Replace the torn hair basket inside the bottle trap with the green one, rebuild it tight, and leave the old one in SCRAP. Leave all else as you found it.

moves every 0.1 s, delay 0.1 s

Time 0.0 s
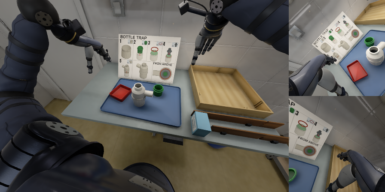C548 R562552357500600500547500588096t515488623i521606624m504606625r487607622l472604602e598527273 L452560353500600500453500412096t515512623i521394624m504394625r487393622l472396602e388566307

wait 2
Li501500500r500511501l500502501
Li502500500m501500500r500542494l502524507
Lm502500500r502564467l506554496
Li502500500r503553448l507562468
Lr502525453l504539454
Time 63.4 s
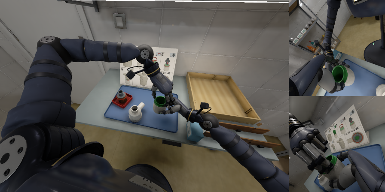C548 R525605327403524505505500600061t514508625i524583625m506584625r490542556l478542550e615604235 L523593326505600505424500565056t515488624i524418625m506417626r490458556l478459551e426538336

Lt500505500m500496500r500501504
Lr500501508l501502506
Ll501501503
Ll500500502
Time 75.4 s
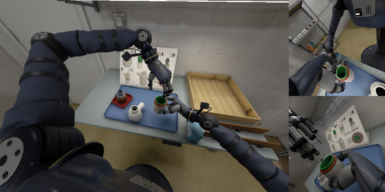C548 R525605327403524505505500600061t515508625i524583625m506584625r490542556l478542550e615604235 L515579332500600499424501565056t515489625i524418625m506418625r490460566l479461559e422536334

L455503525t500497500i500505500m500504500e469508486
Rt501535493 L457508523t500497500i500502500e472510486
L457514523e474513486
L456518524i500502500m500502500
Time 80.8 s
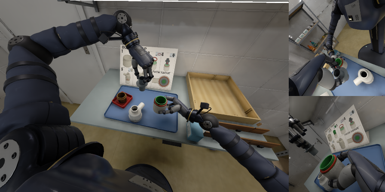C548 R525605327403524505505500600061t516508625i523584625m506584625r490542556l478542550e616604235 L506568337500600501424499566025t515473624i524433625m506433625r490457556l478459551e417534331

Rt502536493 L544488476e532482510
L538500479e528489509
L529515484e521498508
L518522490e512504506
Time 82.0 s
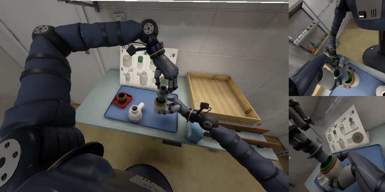C548 R525605327403524505505500600061t514508624i523583625m506584625r490542556l478542550e615604235 L524574327500600501424500565025t515473624i524433625m507433625r490457556l478459551e430530335

L499503502495500500500
L499508502
L500513501
Rt503536493 L500518499
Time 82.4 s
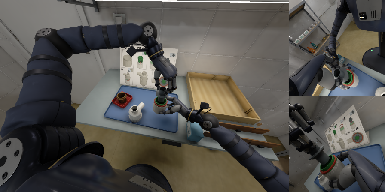C548 R525605327403524505505500600061t514508624i523583625m506584625r490542556l478542550e616604235 L524578327500600496424503565025t515473624i524433625m507433625r490457556l478459551e430533336

L500520499
L500518500
L500513500
L500509499
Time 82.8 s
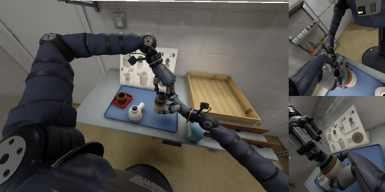C548 R525605327403524505505500600061t514508624i523583625m506584625r490542556l478542550e616604235 L524585327500600496424503565025t515473624i524433625m507433625r490457556l478459551e430537337

L500506499t500493499i500504499m500504499
Lt500498500i500501500m500501500
Lt500501500i500499500m500499500
L500500500t500502500i500498500m500498500
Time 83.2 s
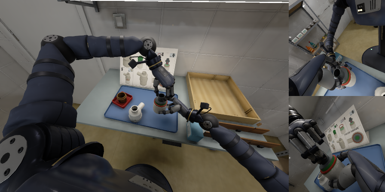C548 R525605327403524505505500600061t514508624i523583625m506584625r490542556l478542550e615604235 L524587327500600496424503565028t515475624i524432625m507431625r490457556l478459551e429537337

Lt500503500i500496500m500496500
Lt500504500i500495500m500496500
Lt500504500i500495500m500496500r500501502l500500503
Lt500504500m500497500r500502506l500501503
Lr500501505l501502506
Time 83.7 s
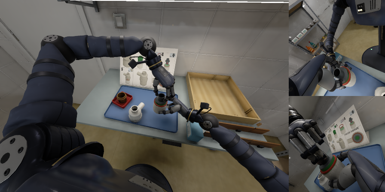C548 R525605327403524505505500600061t514508624i523583625m506584625r490542556l478542550e615604235 L524587327500600496424503565038t515479624i524426625m507427625r490459558l478459553e429537337

Lr500501503l500501504
Lr500500502l500500503
Lr500500502l500500502
Lr500500502
Lr500500502
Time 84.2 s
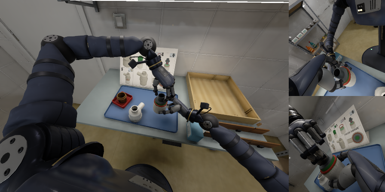C548 R525605327403524505505500600061t514508624i523583625m506584625r490542556l478542550e615604235 L524587327500600496424503565040t515480624i524426625m507426625r490459564l478460558e429537337

Lr500500502l501500501
L500499500r500500502
L500494500e500495499
L500487500l500501501e500492498
L498478499500499500500e499490497
L496473499500497500500t500505500i500496500m500496500e495489495
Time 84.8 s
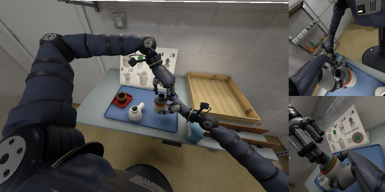C548 R525605327403524505505500600061t514508624i523583625m506584625r490542556l478542550e615604235 L524583327500600496424503565040t515480624i524426625m507426625r490459566l479461559e429535336

L487474500500491500500t500507500i500493500m500493500
L476482500500484501500
L464494501501475501500t500504500
Rt504536494 L457507500501470501500
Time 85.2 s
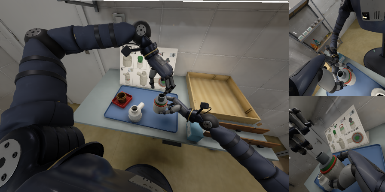C548 R525605327403524505505500600061t514508624i523583625m506584625r490542556l478542550e615604235 L516574328500600497414502551052t515486624i524420625m507419625r490459566l479461560e416533330

L459522500501472500500
L465534500501476500500
L471541500501479501500e467523474
L475543500501481501500
